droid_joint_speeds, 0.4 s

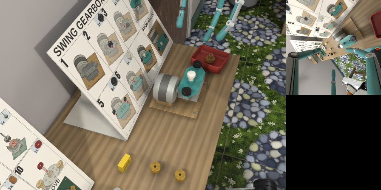R joints 115 93 -99 129 -55 60 16, 403 -168 210, 23 70 -67, -92 -7 -39, 99, tips 0 -56 199, 48 28 200, -49 28 200. Torso joints 260. Camera 371 425 648, 21 -63 -75, -97 -24 -6

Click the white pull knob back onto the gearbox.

[-0.04, 0.09, -0.04, 0.01, 0.13, -0.08, -0.20, 0.43, 0.000, 0.000, 0.000, 0.000, 0.000, 0.000, 0.000, 0.000, 0.000, 0.000]
